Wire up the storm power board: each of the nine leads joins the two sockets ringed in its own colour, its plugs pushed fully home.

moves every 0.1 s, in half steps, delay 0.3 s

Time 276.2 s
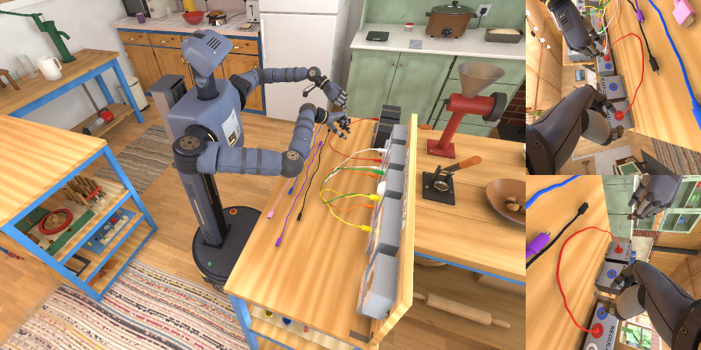C545 R581683492565563459556497583015t515526624i515568625m507544574r490540566l478539559e514655415 L590683553578563501492509599016t515474624i515431626m506456574r490460566l478461560e480660600

R475478473503518505500e504470489 L450480526495464505500
R478480476503516505500e504464489 L450482526495464507500
R481480478505516503500e503472493 L450480526495464507500
R481482480503514503500e501488496 L450482524495466505500
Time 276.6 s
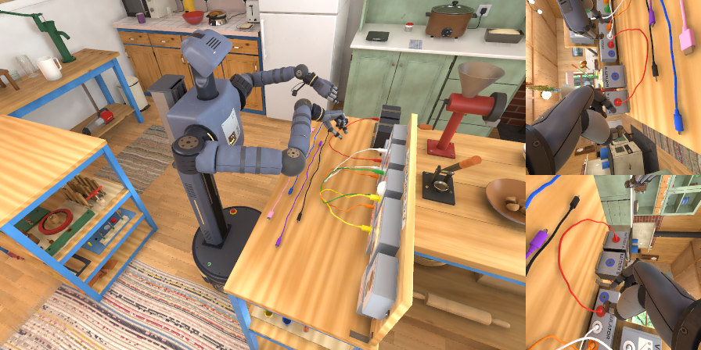C545 R575678485558567453566495575015t515526624i515568625m507544574r490540566l478539559e515649411 L579678559573566519467511594016t515474624i515431626m506456574r490460566l478461560e467666599

R483484481503512503500e500492492 L453482521497470505500
R489490488 L469488515499478504500
R497496495 L489494507
hold
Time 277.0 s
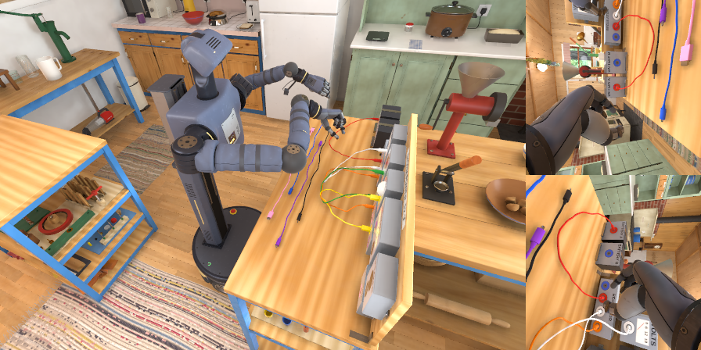C545 R571674481550570449574496567015t515526624i515568625m507544574r490540566l478539559e516644410 L567674565564569534443512582016t515474624i515431626m506456574r490460566l478461560e458670597

hold
hold
R498494500 L500494498
R498484500e500486502 L500484498e502488498
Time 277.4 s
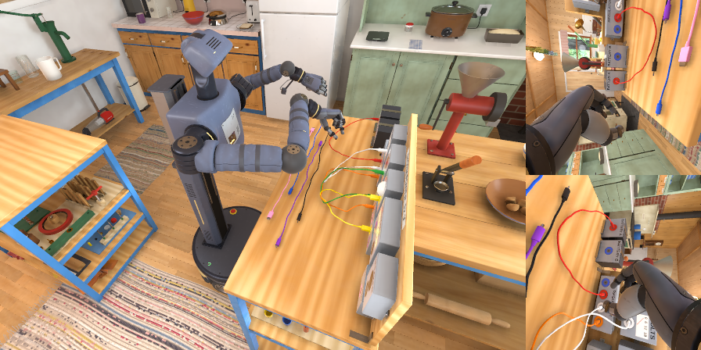C545 R570673479549570448575496566015t515526624i515568625m507544574r490540566l478539559e516643409 L565673567560570538438511577016t515474624i515431626m506456574r490460566l478461560e455672596

R500472500e500470502 L500472500e500474498
R500460500e500460500 L500460500e500462500
R500450498e500456500 L498450500e502458502
R500446500e500454502 L500446498e504456501
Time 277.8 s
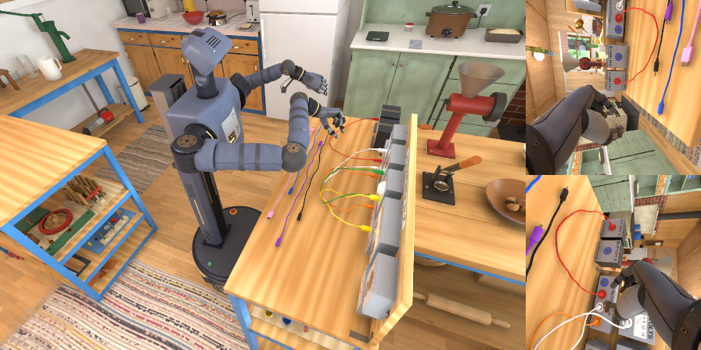C545 R570671479549570448575496566015t515526624i515568625m507544574r490540566l478539559e516642409 L565671567560570538438511577016t515474624i515431626m506456574r490460566l478461560e456671596

R500454500e500456502 L500454498e502456500
R500456500e500456500 L500456500e500456500
R500458498e500456500 L500458500e498456500
R500458498e500456500 L500458500e500456500
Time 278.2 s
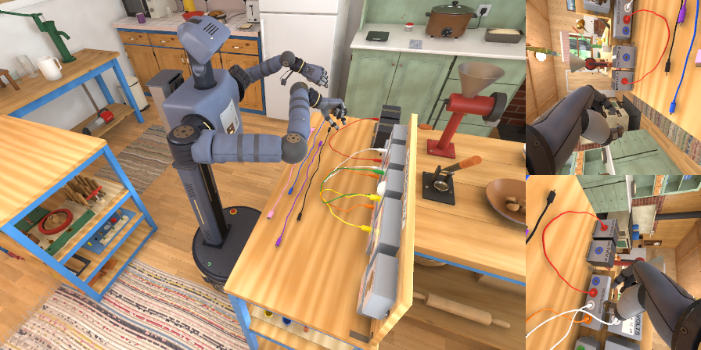C545 R570660480549570448575496566015t515526624i515568625m507544574r490540566l478539559e516633409 L565660567560570538438511577016t515474624i515431626m506456574r490460566l478461560e457662596

R498460500e500458500 L500458500e498458500
R500456500e500458502 L500456500e500458500
R500456500e500458502 L500456500e500458500
R500458500e500458500 L500458498e500458500
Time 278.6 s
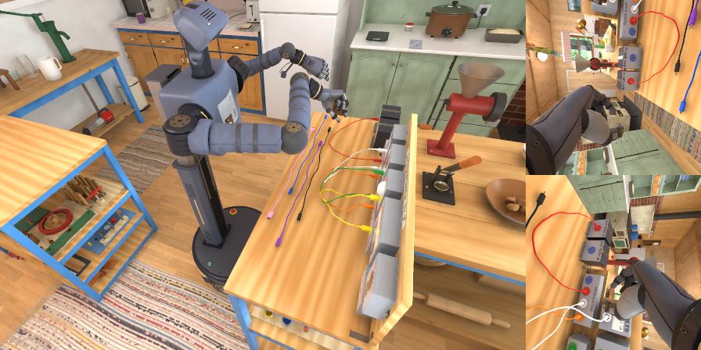C545 R570651479549570448575496566015t515526624i515568625m507544574r490540566l478539559e516623409 L565651567560570538438511577016t515474624i515431626m506456574r490460566l478461560e457652596

R498460500e500458500 L500460498e498458500
R500460500e500458500 L500460498e498458500
R500466498e500462500 L498466500e496460499
R500478498e500472500 L498476500e493470497
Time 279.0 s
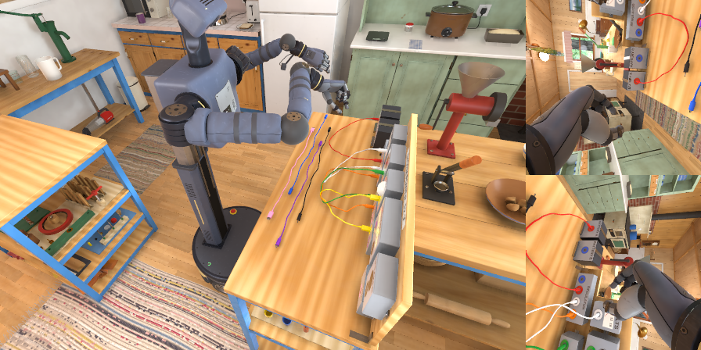C545 R570642480549570448575496566015t515526624i515568625m507544574r490540566l478539559e516614409 L565642567560570538438511577016t515474624i515431626m506456574r490460566l478461560e457643596

R500490500e500484498 L500490500
Re500496500
hold
hold
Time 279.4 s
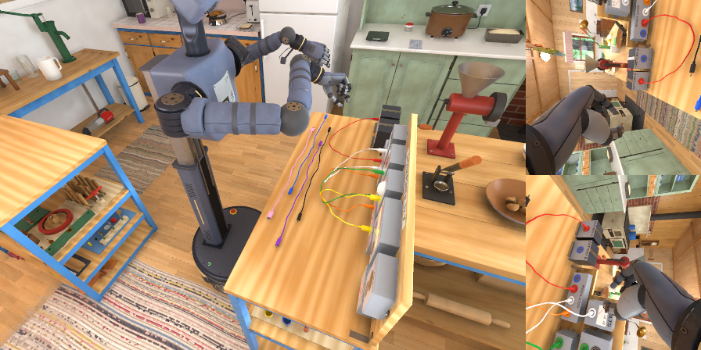C545 R569635479549570448575496566015t515526624i515568625m507544574r490540566l478539559e516606409 L565635567560570538438511578016t515474624i515431626m506456574r490460566l478461560e456635596

hold
R498498498 B500500499
B498500493
B495500481
L500498498 B491500467
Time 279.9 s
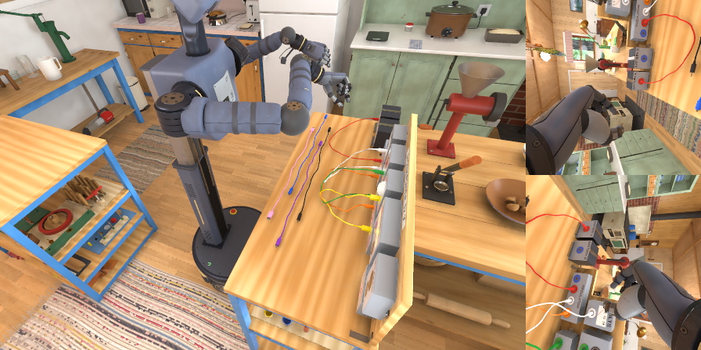C545 R570636480549570448575496566015t515526624i515568625m507544574r490540566l478539559e516606409 L565636567560570538438511577016t515474624i515431626m506456574r490460566l478461560e456635596

R499498496 L499498496 B488501455
R498498494500502500500 B485501444
L499498496 B482501436
B480501430
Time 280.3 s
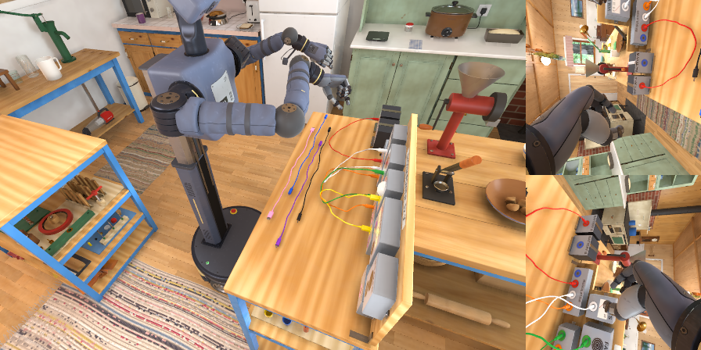C545 R568636473546570446579496562015t515526624i515568625m507544574r490540566l478539559e511606405 L568636561562570535442511581016t515474624i515431626m506456574r490460566l478461560e460635595

B479501426
B479501424
R497500499 L499498498 B479502424
B480501427
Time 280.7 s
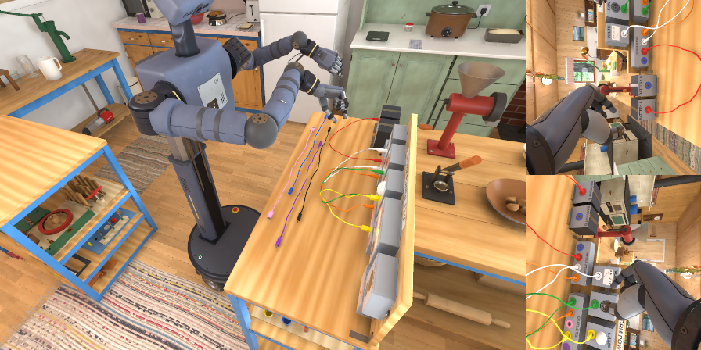C545 R559636450535570438589496545015t515526624i515568625m507544574r490540566l478539559e490606395 L575636536567570523458511590016t515474624i515431626m506456574r490460566l478461560e476635591

B482501435
B484501443
L500500503 B487501451
L500500503 B490501464
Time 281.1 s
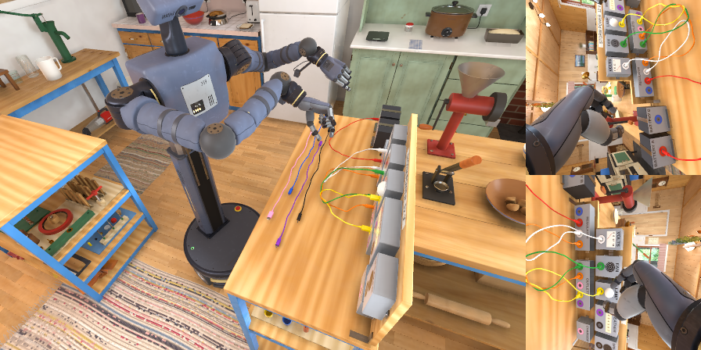C545 R542635425520570432597496524015t515526624i515568625m507544574r490540566l478539559e463606387 L577635505571570507479511597016t515474624i515431626m506456574r490460566l478461560e493634581

R501500501 B494501477
R503500503 L501502501
L502502504
R504500501
